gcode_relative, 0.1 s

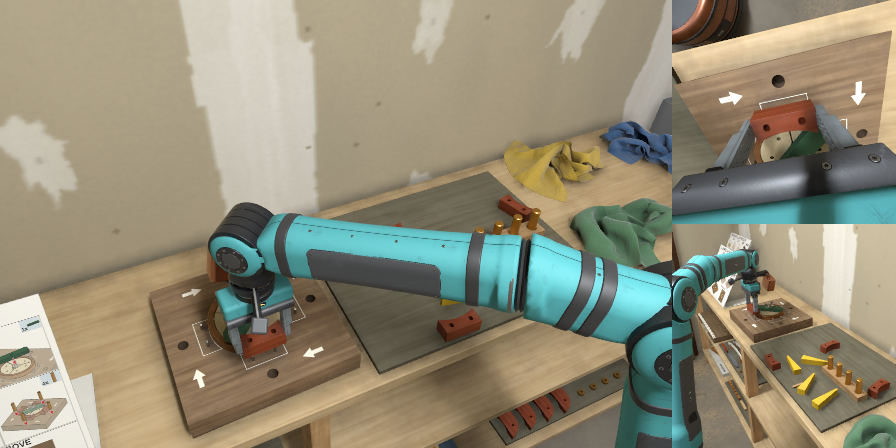R 351 604 965, 0 0 -100, -33 94 0, 75. Camera -212 538 1710, 74 -8 -67, -11 -99 -1

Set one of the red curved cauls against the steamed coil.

G91 G1 X0.2 Y0.0 Z-2.3 A0.0 B0.0 C0.0 S64.7
